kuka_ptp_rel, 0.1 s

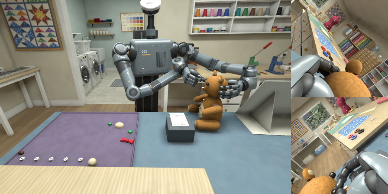R joints 35 -1 -73 109 -40 -101 153, 443 175 228, 71 64 -29, 64 -76 -10, 0, tips 17 39 106, 24 50 108, 6 44 69, -13 41 62. L joints 9 65 -4 97 151 -65 10, 502 228 215, -38 -92 -1, -92 38 2, 96, tips 16 20 119, 28 -93 126, 6 -98 126, -17 -92 122. Torso joints 625. Base. Camera 1067 -293 469, -88 21 -42, 24 97 -2

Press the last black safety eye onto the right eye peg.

R: PTP_REL {A1 -0.24, A2 0.16, A3 -0.22, A4 0.93, A5 -0.29, A6 -0.60, A7 -0.40}
R: SET_thumb({thumb_x 2.1, thumb_y 10.1, thumb_z -6.3})
R: SET_index({index_x -1.0, index_y -10.0, index_z -7.1})
L: PTP_REL {A1 -0.05, A2 0.03, A3 0.03, A4 0.07, A5 0.01, A6 0.04, A7 0.00}
L: GRIP(83.8)
